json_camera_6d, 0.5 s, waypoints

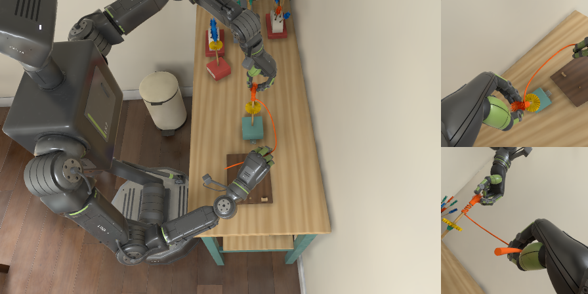R 146 14 978, 61 -41 68, 22 -74 -64, 0, tips 15 43 124, 23 49 125, 6 48 125, -10 43 56, -22 42 51. L 112 -197 989, -27 45 85, -96 -18 -21, 14, tips 15 -32 124, 23 -60 125, 6 -63 125, -10 -40 62, -21 -39 55. Base. Camera 1056, -8 -48 -87
{"right": {"position": [0.146, 0.014, 0.978], "rotation": [-0.760, -0.538, 0.364, 0.216, -0.738, -0.639], "gripper": 0.000, "thumb": [0.015, 0.043, 0.124], "index": [0.023, 0.049, 0.125], "middle": [0.006, 0.048, 0.125], "ring": [-0.010, 0.043, 0.056], "little": [-0.022, 0.042, 0.051]}, "left": {"position": [0.112, -0.197, 0.989], "rotation": [-0.059, 0.874, -0.482, -0.960, -0.183, -0.213], "gripper": 0.014, "thumb": [0.015, -0.032, 0.124], "index": [0.023, -0.060, 0.125], "middle": [0.006, -0.063, 0.125], "ring": [-0.010, -0.040, 0.062], "little": [-0.021, -0.039, 0.055]}, "base": [0.000, 0.000, 0.000]}

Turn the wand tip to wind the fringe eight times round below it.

{"right": {"position": [0.145, 0.009, 0.980], "rotation": [-0.760, -0.538, 0.365, 0.215, -0.738, -0.639], "gripper": 0.000, "thumb": [0.017, 0.058, 0.117], "index": [0.021, 0.042, 0.122], "middle": [0.005, 0.041, 0.121], "ring": [-0.010, 0.043, 0.057], "little": [-0.022, 0.042, 0.051]}, "left": {"position": [0.111, -0.197, 0.988], "rotation": [0.832, 0.454, -0.319, -0.541, 0.538, -0.646], "gripper": 0.000, "thumb": [0.016, -0.047, 0.119], "index": [0.022, -0.054, 0.123], "middle": [0.006, -0.054, 0.121], "ring": [-0.009, -0.041, 0.058], "little": [-0.021, -0.040, 0.052]}, "base": [0.000, 0.000, 0.000]}
